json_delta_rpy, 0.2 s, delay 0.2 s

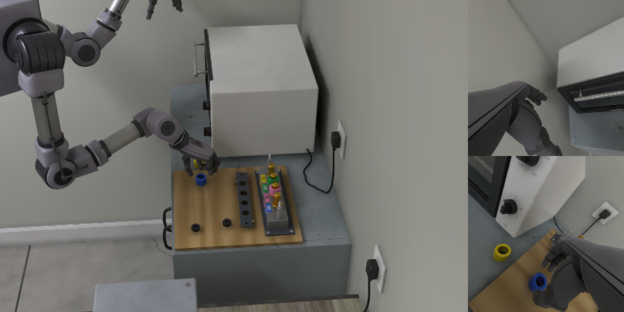R 433 -307 45, 0 0 -100, 94 -34 0, 44, tips 15 17 124, 23 76 125, 5 76 125, -11 40 66, -27 38 59. L 616 192 327, 0 0 -100, -100 0 0, 96, tips 15 12 123, 26 -105 124, 5 -106 125, -16 -106 122, -40 -102 103. Base. Camera -442 -1766 1354, 45 66 -59, 82 -57 0

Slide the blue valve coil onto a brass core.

{"right": {"position": {"x": 0.7, "y": -0.4, "z": -9.0}}}
